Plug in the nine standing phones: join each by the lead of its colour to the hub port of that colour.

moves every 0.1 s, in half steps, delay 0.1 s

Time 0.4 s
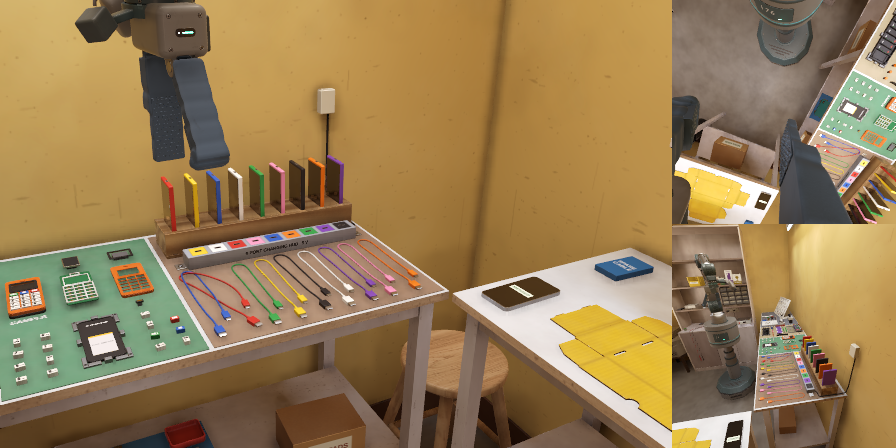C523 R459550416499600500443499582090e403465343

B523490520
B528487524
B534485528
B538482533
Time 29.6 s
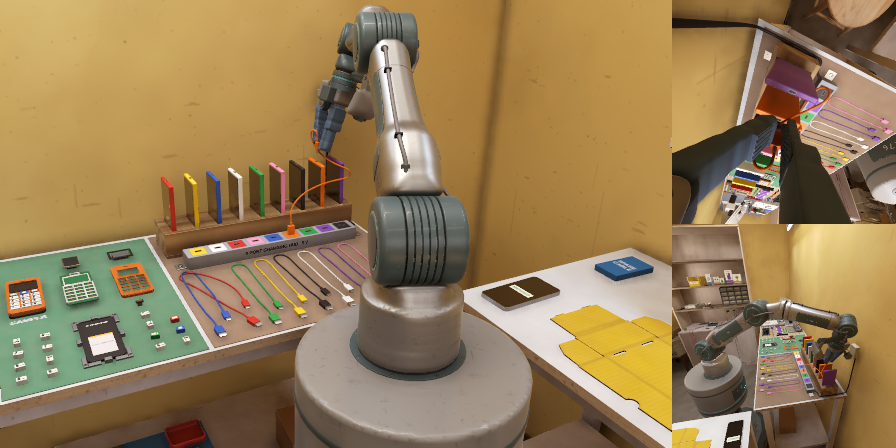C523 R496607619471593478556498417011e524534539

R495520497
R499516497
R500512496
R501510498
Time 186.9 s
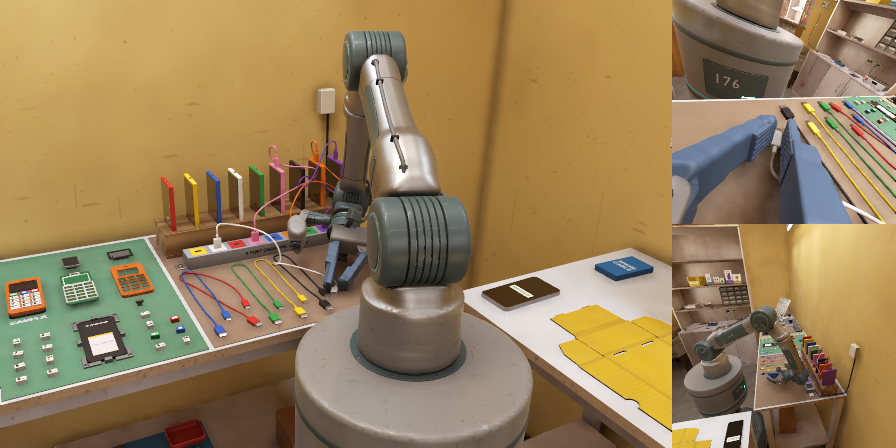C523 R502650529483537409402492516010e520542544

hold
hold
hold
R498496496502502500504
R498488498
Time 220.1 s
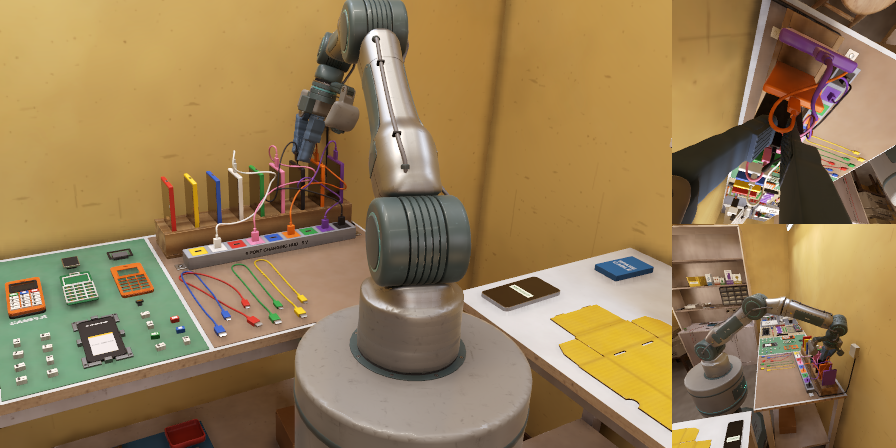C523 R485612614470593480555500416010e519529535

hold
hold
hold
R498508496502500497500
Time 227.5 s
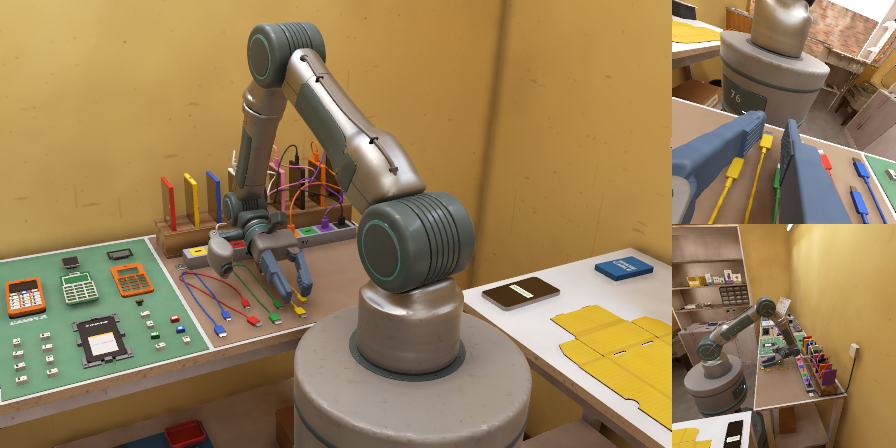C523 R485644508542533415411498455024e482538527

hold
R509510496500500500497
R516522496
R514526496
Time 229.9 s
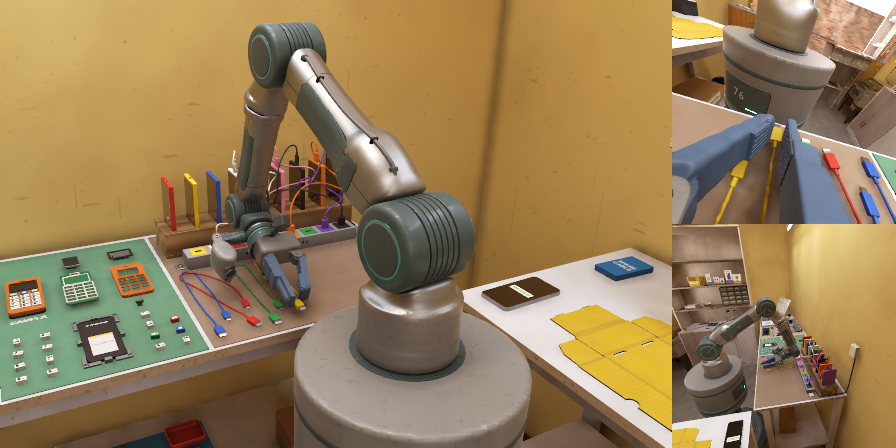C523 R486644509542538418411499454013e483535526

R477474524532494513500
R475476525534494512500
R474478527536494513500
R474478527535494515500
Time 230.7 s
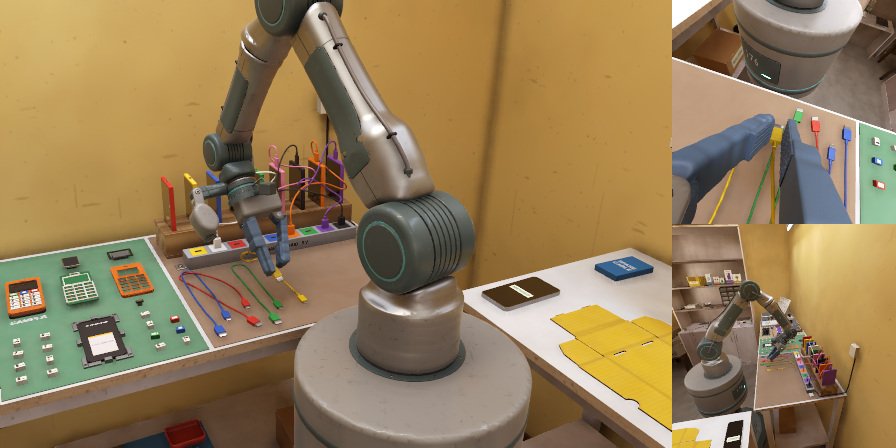C523 R474636520536578449415505448013e489513506

R466480532532496516500
R462484536534496517500
R456488542535498520500
R451492546536498521500
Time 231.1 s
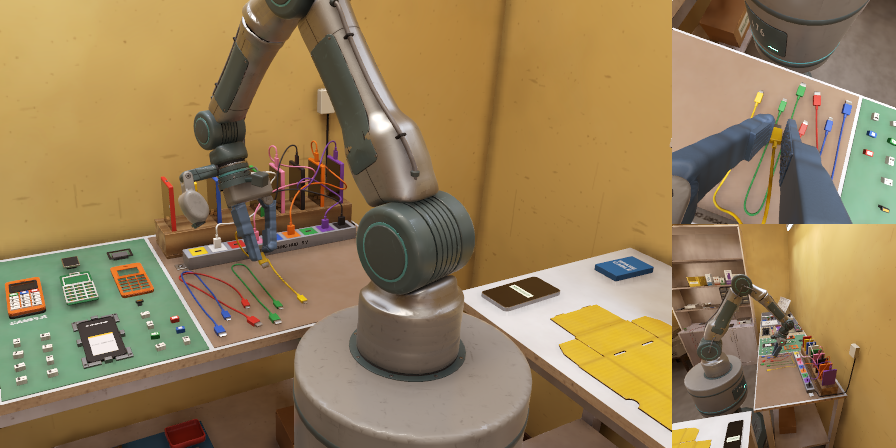C523 R466633528528591469415508448013e493506498

R449494549535498523500
R446494550534498522500
R446492549533500522500
R444492548531500523500
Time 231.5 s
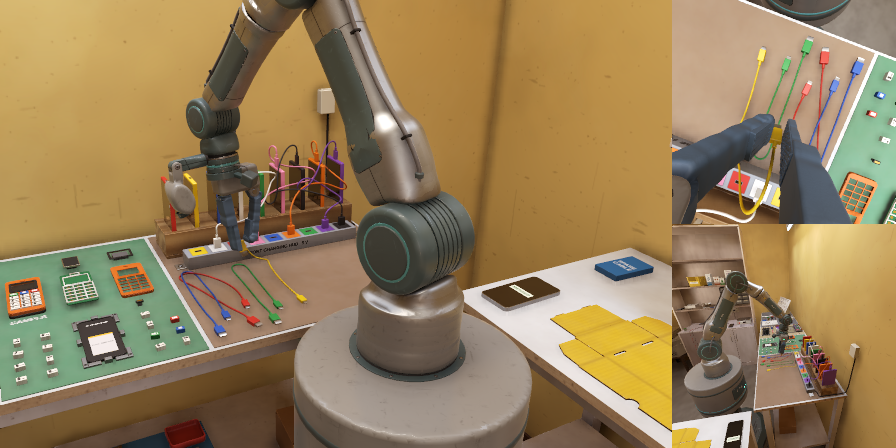C523 R455632538514599492414508449013e494503493

R445492546530500524500
R446492547528500523500
R446492547526500523500
R447494546523500523500
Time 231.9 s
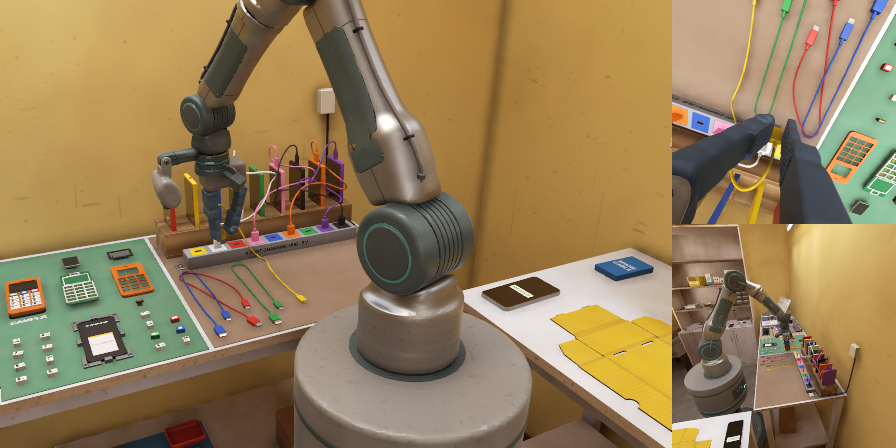C523 R444631548499599511413504450013e494502491

R451502540522500522500
R458510536518502520500
R465522528514502515500
R473526523511500513500
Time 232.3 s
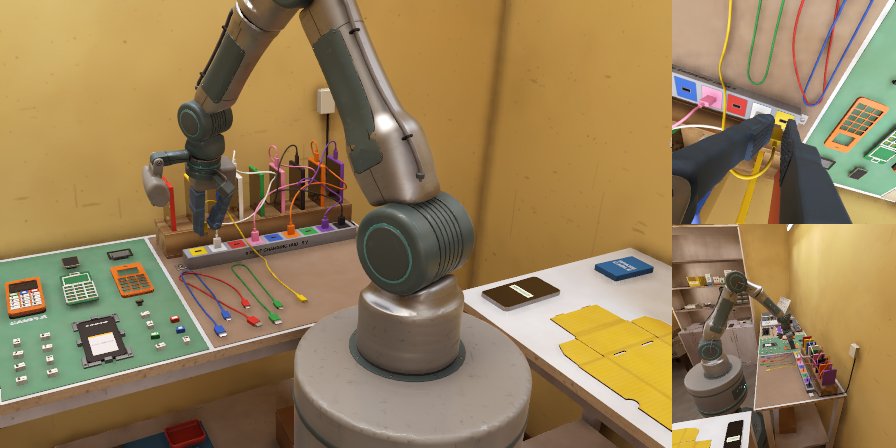C523 R435634556486596523413499451013e492504493

R480522516508500509500
R490514510505500507500
R496504503
hold
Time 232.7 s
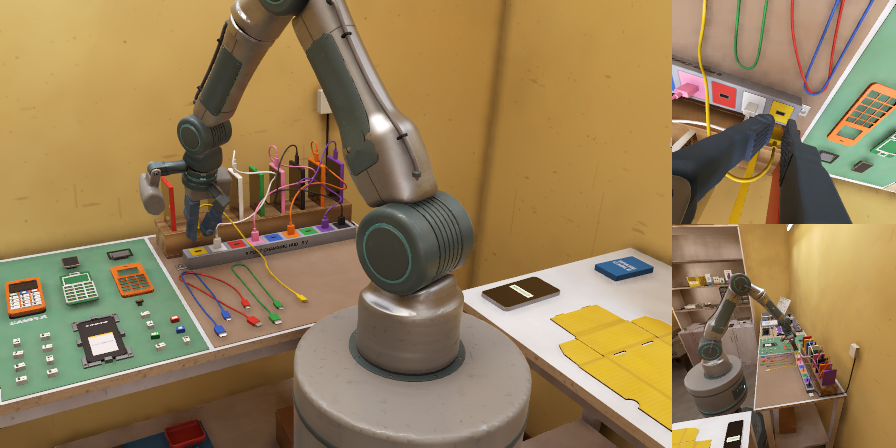C523 R431637558481594527413496451013e490506495

hold
hold
hold
R503498499
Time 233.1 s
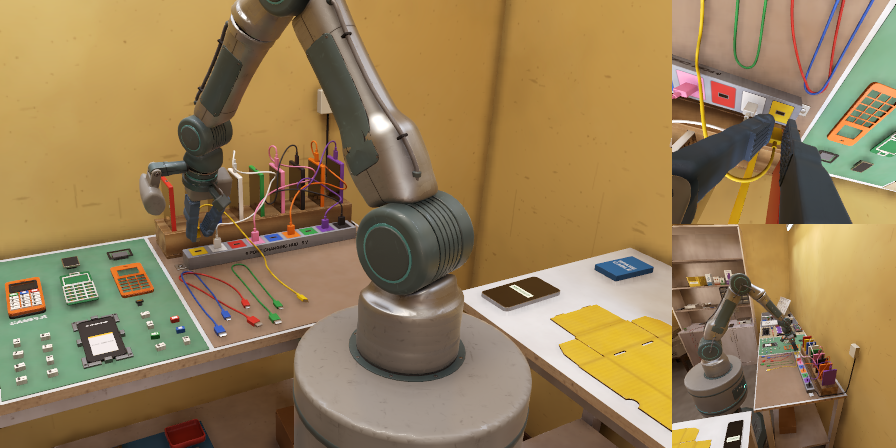C523 R431637558481594527413496451013e490506495

R504498500
hold
R504496497
hold
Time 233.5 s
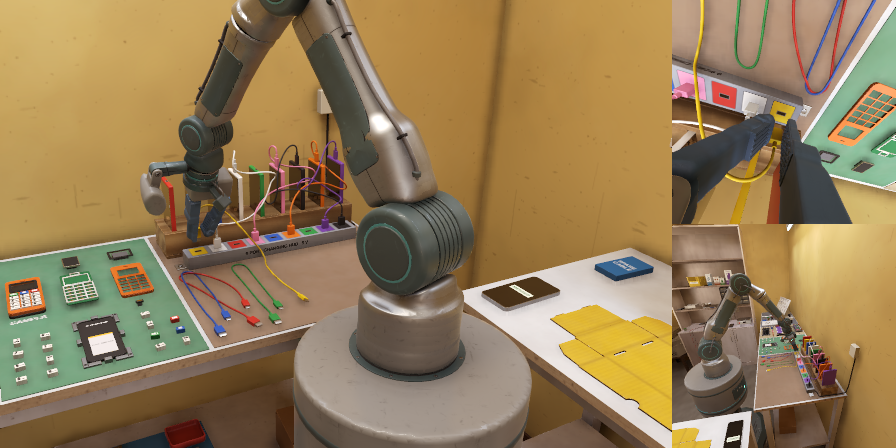C523 R432637559481594527413496451013e490506496

hold
hold
hold
hold
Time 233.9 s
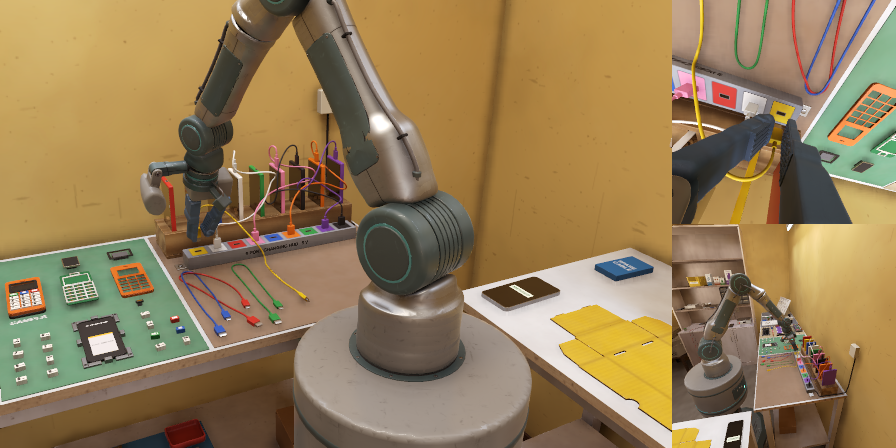C523 R432637558481594527413497451013e490506495

hold
hold
hold
hold
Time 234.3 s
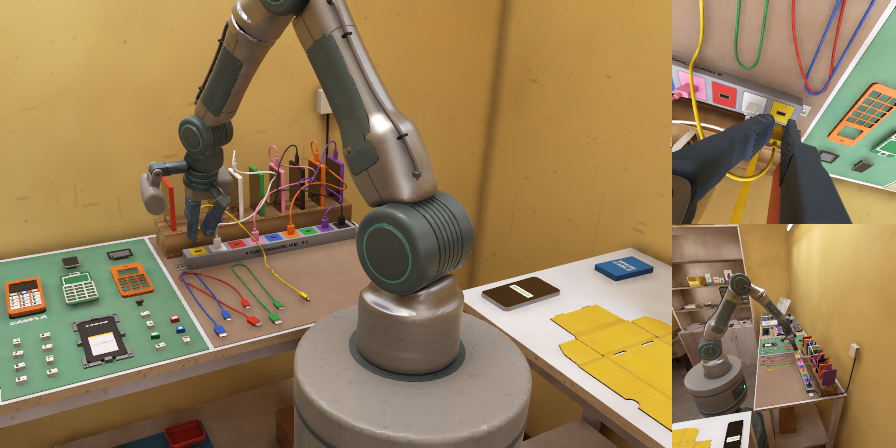C523 R432637558481594527413497451013e490506495

hold
hold
hold
hold
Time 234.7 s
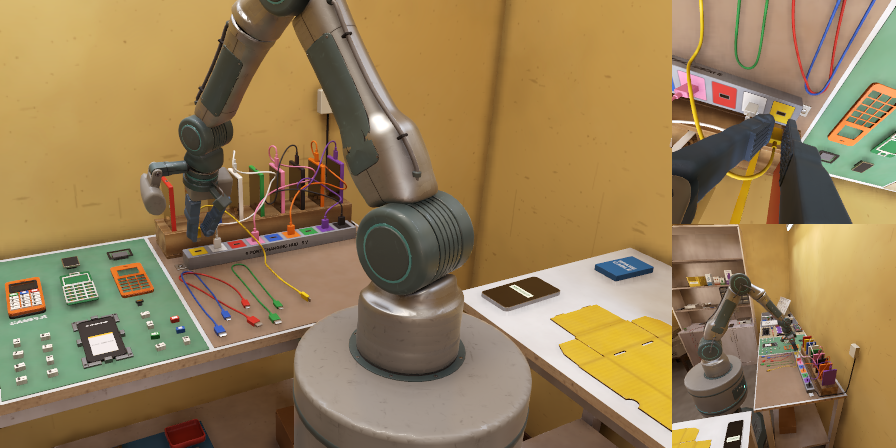C523 R432637558481594527413497451013e490506495

hold
R503506490496500503500
R503516486494500506500
R504520489
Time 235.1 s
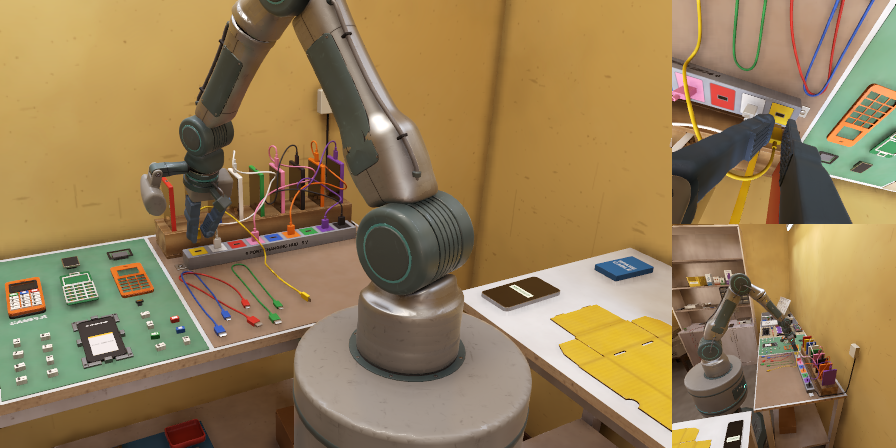C523 R432639557480595525413494451013e490507496

R503516495498500504500
R502510496
R503508499
R503506499
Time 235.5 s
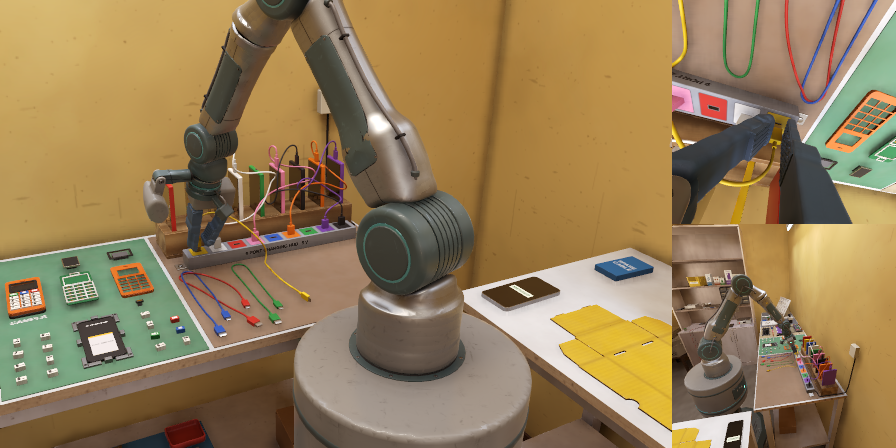C523 R432642557478595524413492451014e489508498

R503506499
R501506498
R501504498
hold
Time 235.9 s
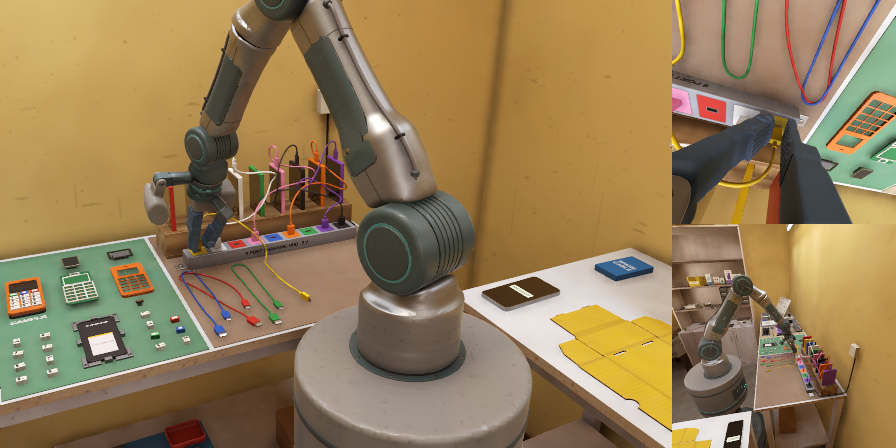C523 R432643557478594525413493451013e489508498

hold
R501508498
R501514498
R501520498
R501524498
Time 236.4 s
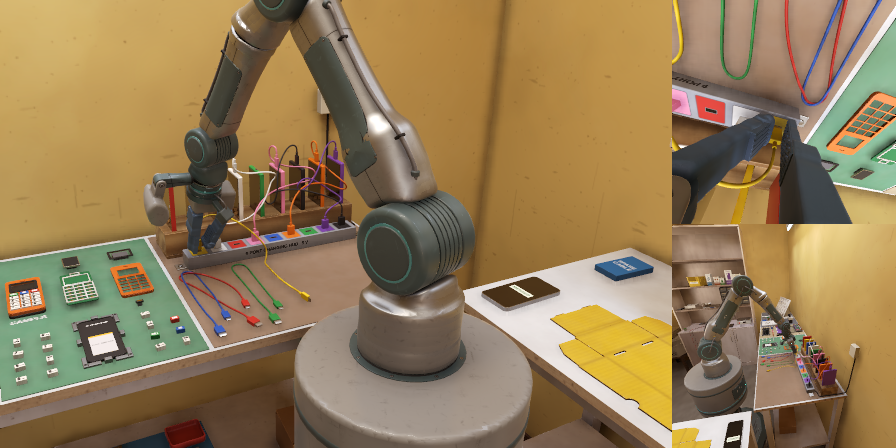C523 R432644557478594525413493451013e488509498

R501524498
hold
R502508496
R502500496
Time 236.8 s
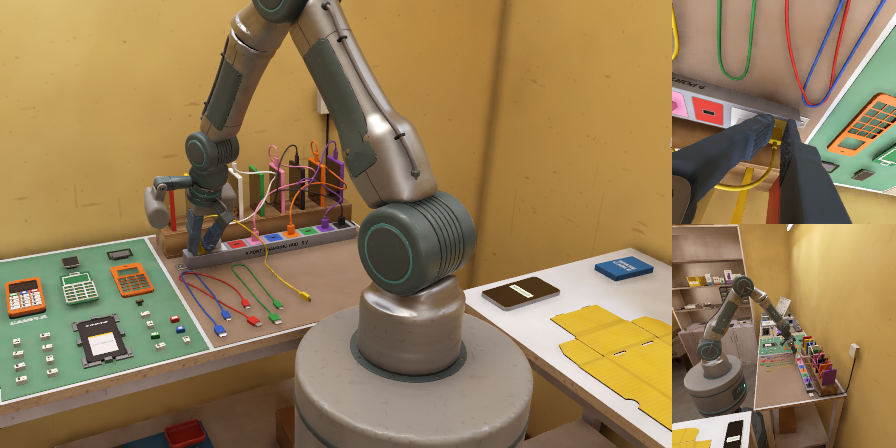C523 R432645557477594525413492451014e488509499

R502498496
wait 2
R502498496500500500510
R502498496500500500507
hold
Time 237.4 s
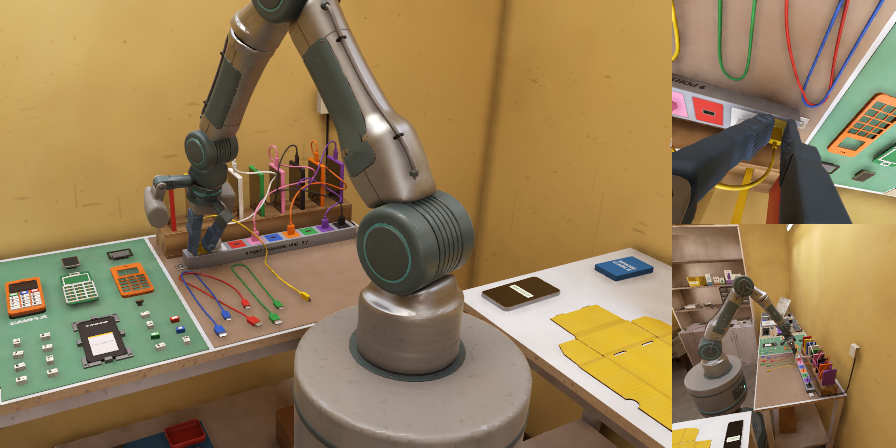C523 R432645557478594524413492452014e488509499

hold
hold
hold
R506492494
R510484481
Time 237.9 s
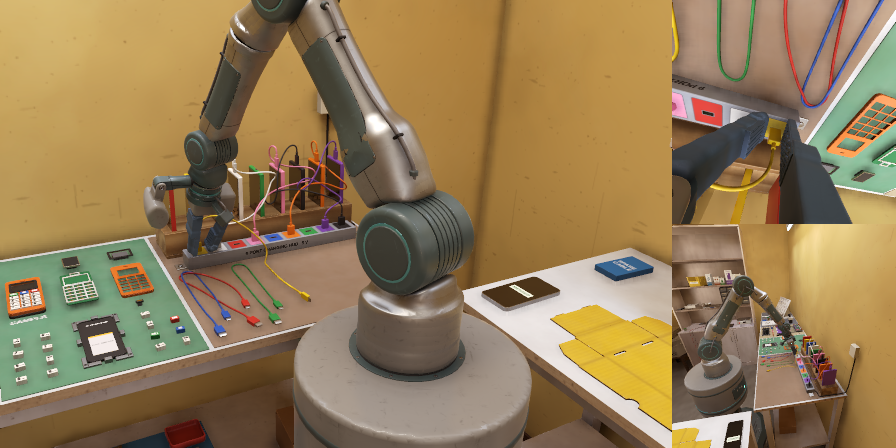C523 R432645556478595524413492451021e488509498

R514476469
R517472464
R514476469
hold
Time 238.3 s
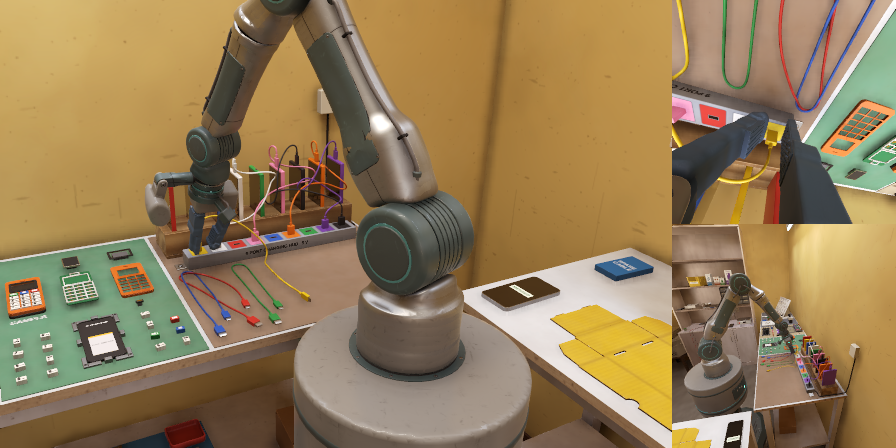C523 R435640551478594525413492451021e492504493

R503496495
hold
hold
R509496496499500497503
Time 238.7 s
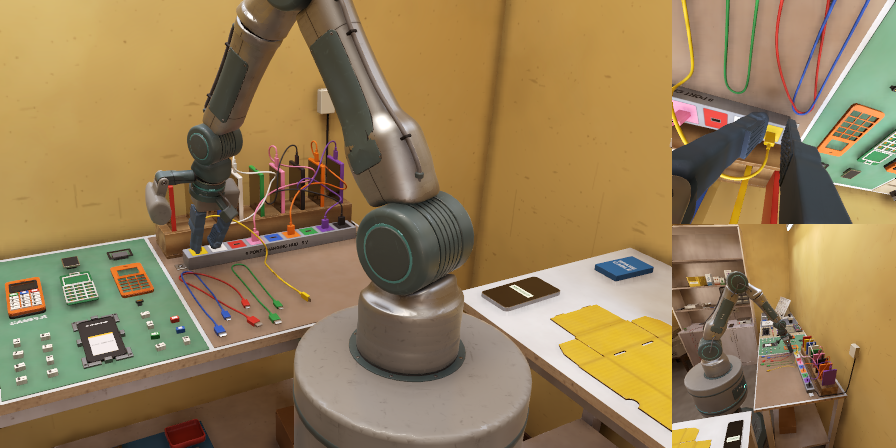C523 R435640550478595524413492451021e492504493

R515496492496498495500
R526496485491498491500
R536496481488498484500
R543496476484498480500
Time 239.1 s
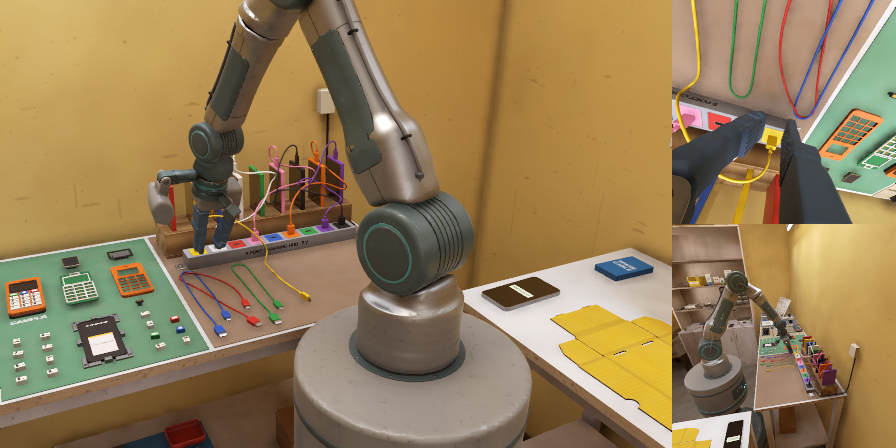C523 R439640548482596520413494451024e493503492

R549496475481498480500
R550498473480500479500
R550498474480500479500
R548498473477498480500
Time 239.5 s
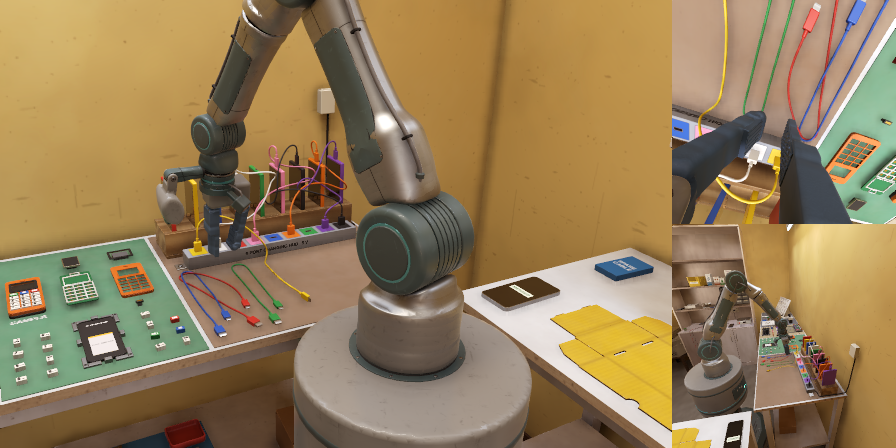C523 R448639543496600508413500450024e494503493

R550496474476498481500
R550494474476500481500
R549494473476500481500
R548496470475500480500
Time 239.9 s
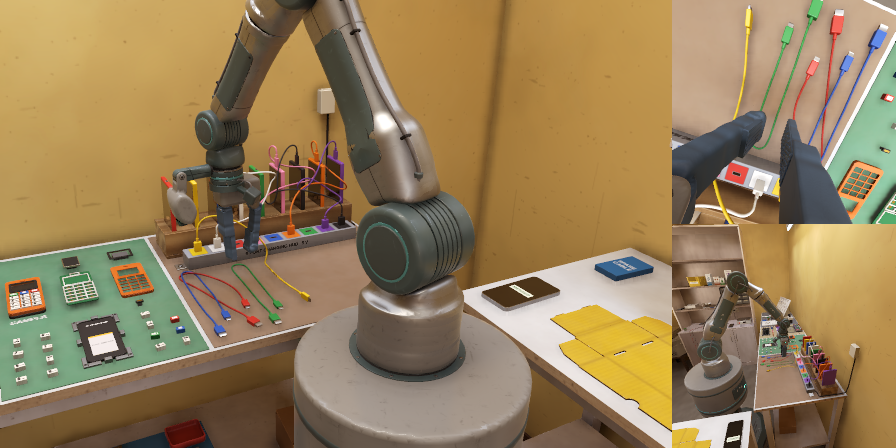C523 R457639538509599491414503449024e494505496

R550496471472500481500
R550494471471500483500
R549494473471502483500
R548494470469502482500
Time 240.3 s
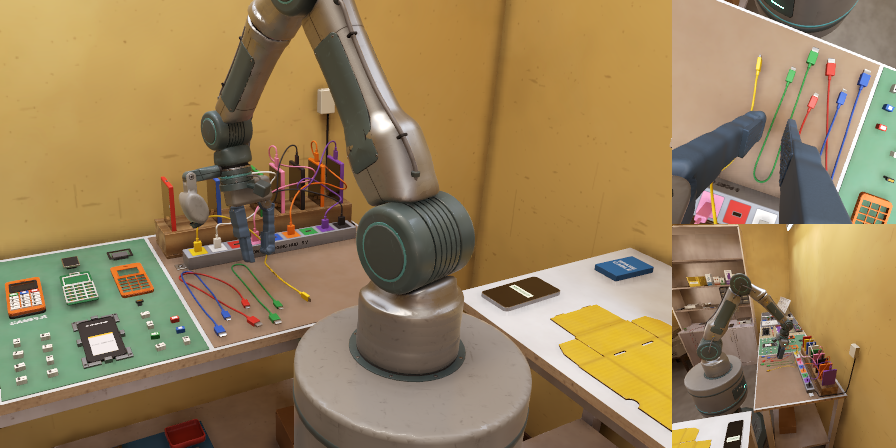C523 R467638532521594473415504448024e494508501

R548494473466502482500
R549494471466502483500
R549494471465504484500
R545494470462504485500
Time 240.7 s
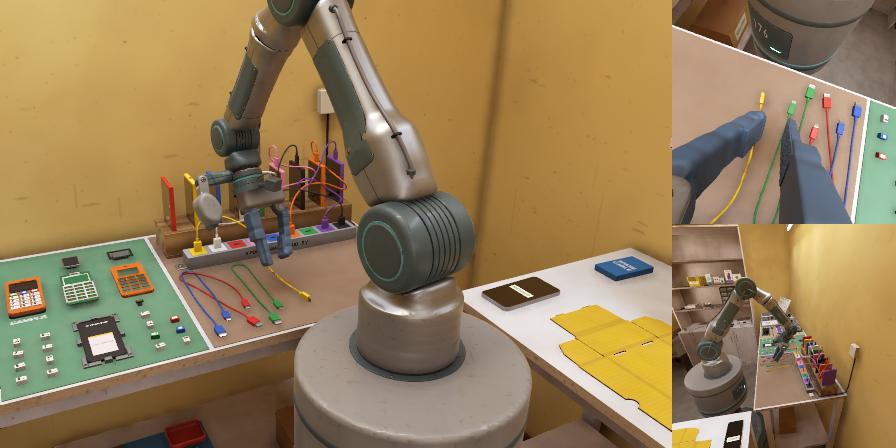C523 R476637527531582452414502449024e493513509

R541496473462504485500
R534504478464504486500
R527510481466504487500
R520518486468502488500
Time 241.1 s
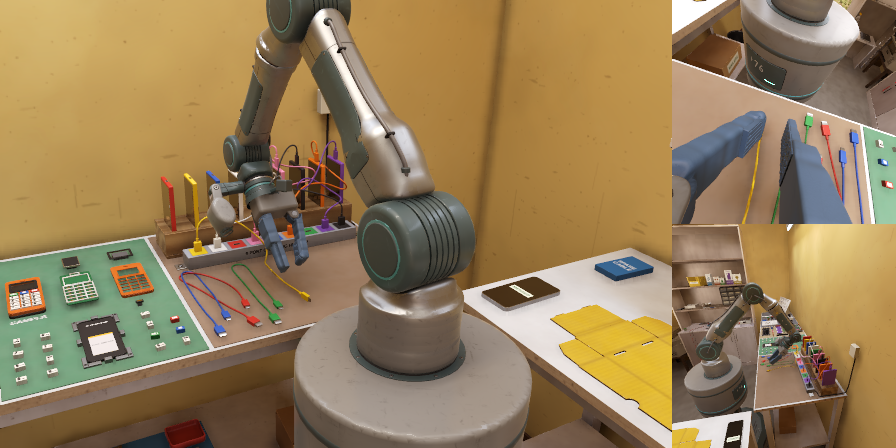C523 R483638522536564432413498452024e491522519

R516520489468502490500
R515520488470502491500
R514518490474502493500
R510514492480502494500
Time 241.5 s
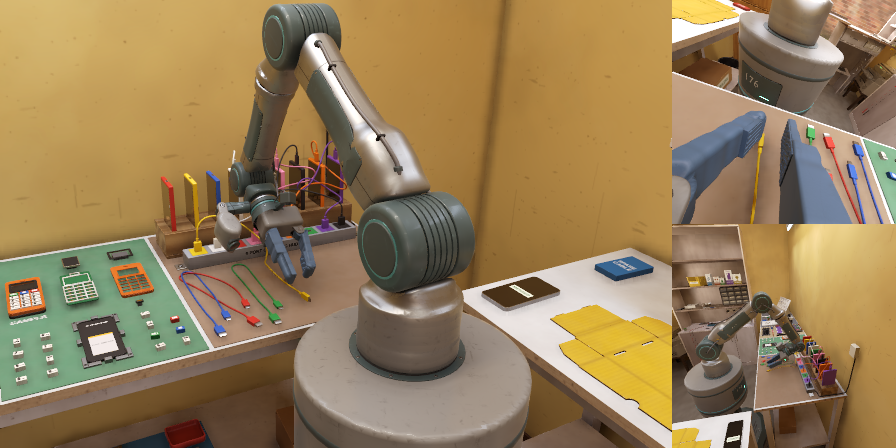C523 R486642520539545419412493454024e488535528

R508508496488502496500
R505504496
hold
R502498497500500500500
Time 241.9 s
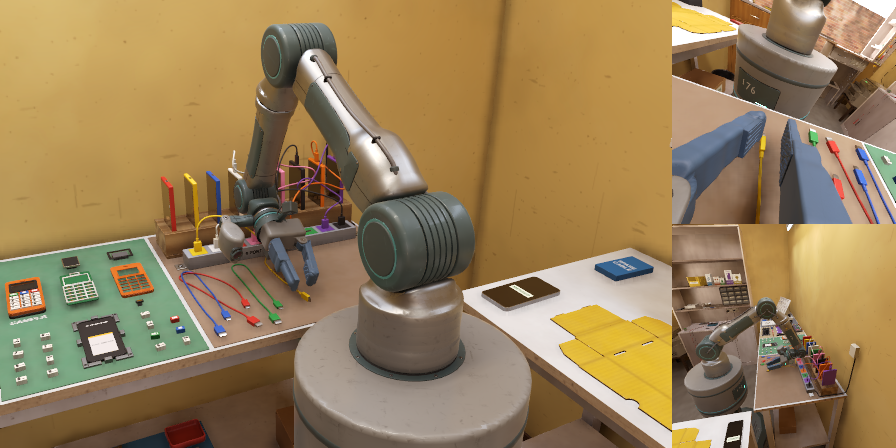C523 R487644520539538416411492455024e487539531

hold
hold
R508502503500490497489
R515506507498480493500
R517510508497474490500
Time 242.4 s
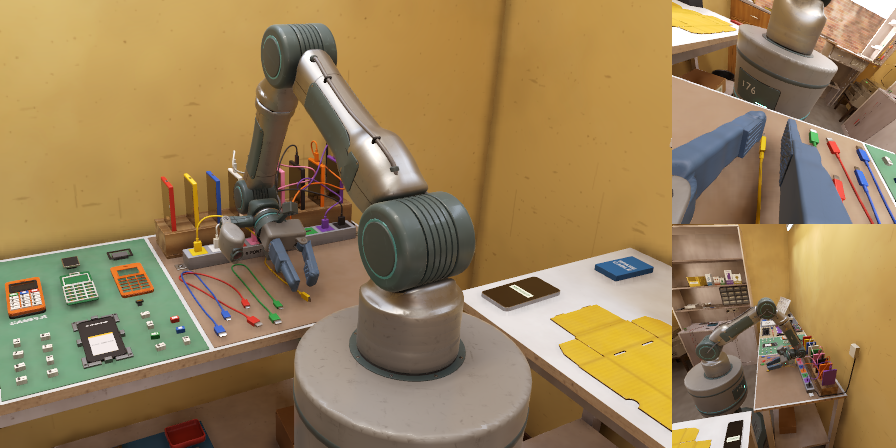C523 R488644520543537417413493452024e485541531

R516512508498474490500
R512514505
R507518501500492497500
R503516500500498500500
